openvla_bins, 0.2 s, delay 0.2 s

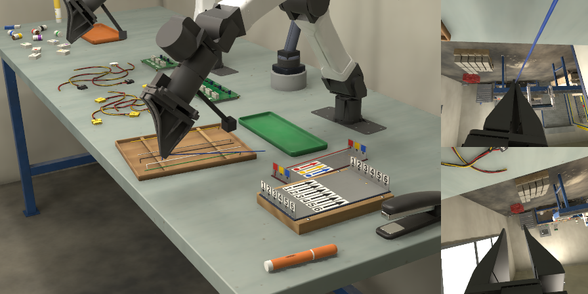R -415 -302 1905, -73 68 -8, 39 33 -86, 30. L -99 9 1247, -54 84 -11, 42 15 -89, 1. Camera 1406, -3 -92 -38

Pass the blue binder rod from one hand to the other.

128 128 128 128 128 128 101 146 147 117 131 118 121 0
